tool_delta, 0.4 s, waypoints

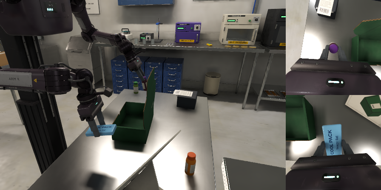R -172 407 571, 22 98 -4, -13 -2 -99, 55. L -2 364 1029, 49 87 -10, -22 1 -98, 28. Base. Camera 544, -1 42 91, 100 1 0

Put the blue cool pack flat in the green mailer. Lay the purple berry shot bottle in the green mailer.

R574362530500487507496 L488603488500518496495 B500500500
